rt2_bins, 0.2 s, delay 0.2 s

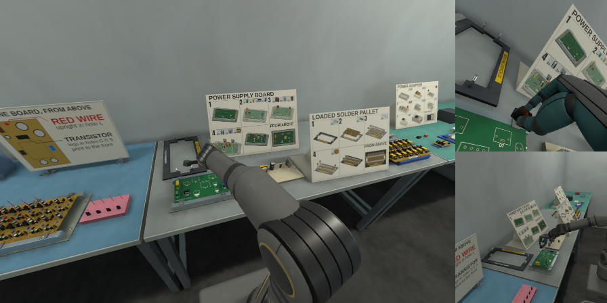R 522 73 91, 23 3 -97, 91 -35 21, 4, tips 13 27 104, 13 51 106, 6 37 55. Base. Camera 23 136 528, 78 -21 -59, -26 -97 0

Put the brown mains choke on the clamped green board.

0 124 151 119 124 143 147 255 128 128 128 128 128 128 128 128 128 128 128 128
